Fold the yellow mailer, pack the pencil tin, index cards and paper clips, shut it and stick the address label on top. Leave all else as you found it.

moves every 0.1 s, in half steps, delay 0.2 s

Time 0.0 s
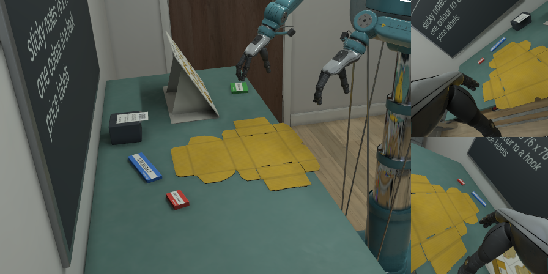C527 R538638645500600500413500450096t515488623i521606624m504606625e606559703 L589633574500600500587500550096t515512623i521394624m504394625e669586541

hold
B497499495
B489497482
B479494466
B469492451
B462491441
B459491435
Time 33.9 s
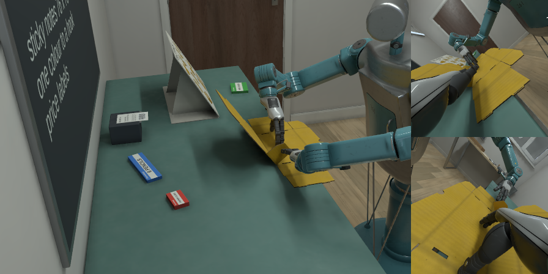C527 R552685611498600498511498401096t515488623i521606624m505606626e579669690 L559687541494596525521526406030t555396574i527357597m506346601e628626485

Rm496503501 L575524479512500502500
L594526495514500502500
Rm496504500 L601526504516500503500
L601528504516500503500
L599532503516500503500
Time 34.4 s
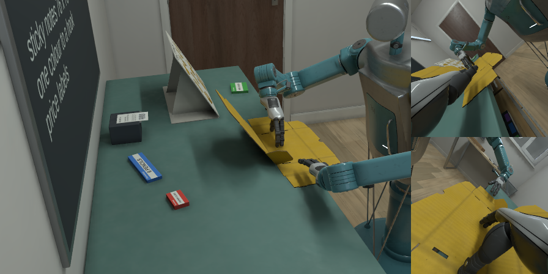C527 R552685611498600498511498401096t515488623i521606624m504606626e579669690 L573691531492594533521534408029t555396574i527357597m504347602e644632479

L593538504514500502500
L580552504510500501500
L564564509506502500500
Rm497504501 L540564527
L519554548
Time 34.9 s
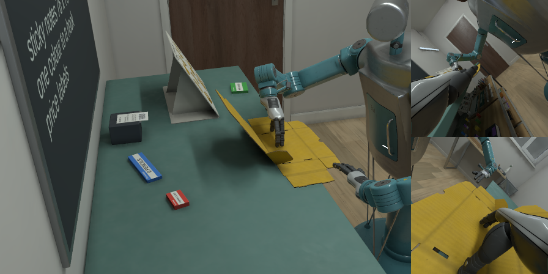C527 R552685611498600498511499401096t515488623i521606624m504606625e579669690 L600702533488589545520546414029t555396574i527357597m504347602e668639477

L498536573
L484518591
L478502598e441514503
Rm497505501 L479496594e439516506
L483494574
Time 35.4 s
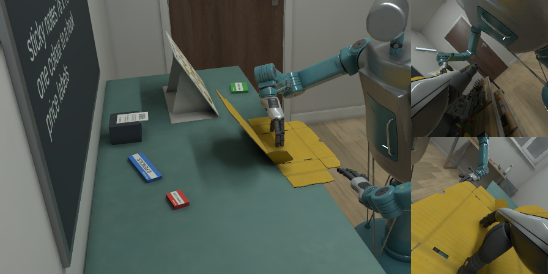C527 R552685611498600499511499401096t515488623i521606624m504606625e579669690 L603712548489588546520547414029t555396574i527357597m504347602e660640477

L485492550
L490476524
L494462506498500499500
L496470499
L498488499m500498498
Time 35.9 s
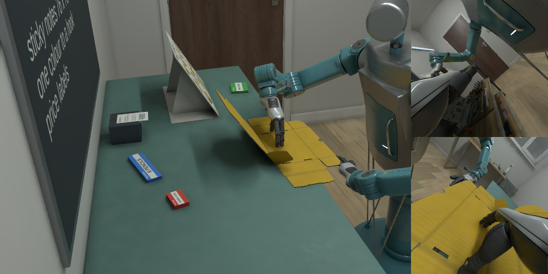C527 R552685611498600498511499401096t515488623i521606624m504606625e578669690 L600708565489589545520546414029t555396574i527357597m504348603e649641478

hold
Lm500496496
hold
Rm496505501 L494484498498500499500m501497496
L491458495492500498500m501497496e516486496
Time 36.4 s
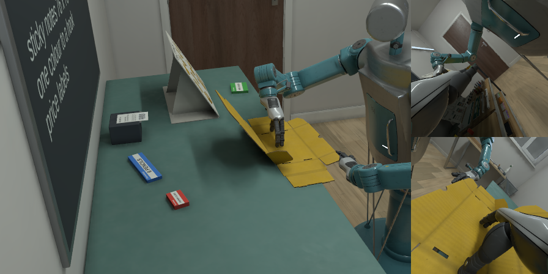C527 R552685611498600498511499401096t515488623i521606624m504606625e578669690 L600706565490589545520546413029t555396574i527357597m504347603e650640477

L484440491488500498500m500498497
L472438489488500498500m500496494
L458444487489500496500
Rm498505501 L446452485489500496500m499494492
Rm500504502 L438466485487498496500m498494491
